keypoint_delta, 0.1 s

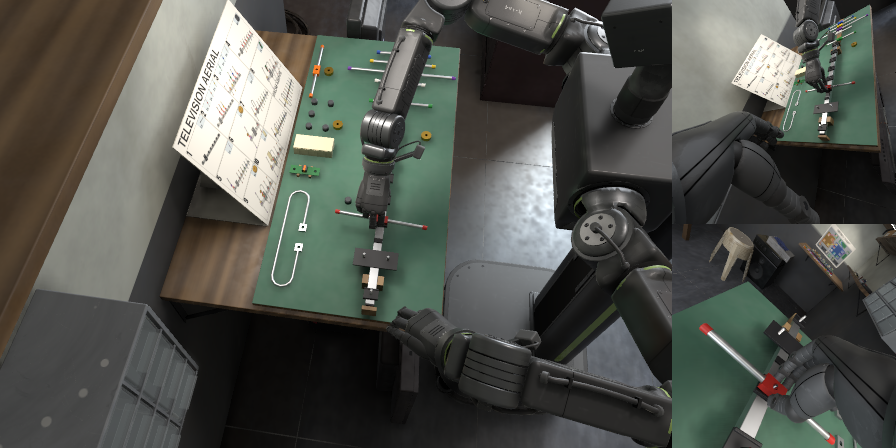R 66 1057 624, 0 100 0, -19 0 -98, 11, tips 13 28 104, 19 52 105, 5 51 105, -9 36 47, -18 35 43. L 118 820 266, 0 100 0, 58 0 -82, 81, tips 13 10 103, 18 -89 104, 3 -90 105, -11 -90 102, -24 -88 86. Base. Camera 1122, -2 87 50, 100 2 0

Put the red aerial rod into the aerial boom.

R500500500500501505499501496t500499500i500502500m501502500r500500500l500500500 L500500500 B500500500
